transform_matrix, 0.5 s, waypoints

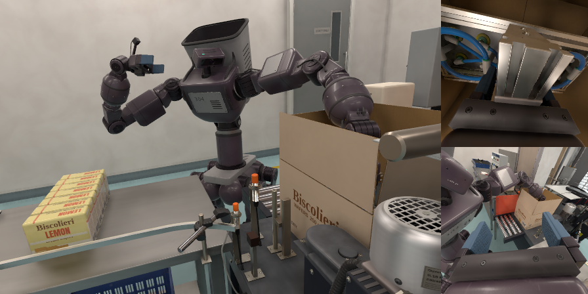R 495 -80 475, -28 96 -7, 89 29 35, 94. L 625 726 65, -1 0 -100, -71 -70 0, 64. Camera 1385 734 433, -82 -49 -29, -49 87 -8
right matrix: -0.357 0.890 -0.284 0.495 -0.033 0.292 0.956 -0.080 0.933 0.351 -0.075 0.475; gripper: 0.094
left matrix: 0.700 -0.714 -0.009 0.625 -0.714 -0.700 0.004 0.726 -0.009 0.003 -1.000 0.065; gripper: 0.064

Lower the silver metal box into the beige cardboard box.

right matrix: -0.362 0.886 -0.290 0.495 -0.037 0.297 0.954 -0.080 0.931 0.356 -0.075 0.476
left matrix: 0.700 -0.714 -0.012 0.624 -0.714 -0.700 0.002 0.726 -0.010 0.007 -1.000 0.077; gripper: 0.094
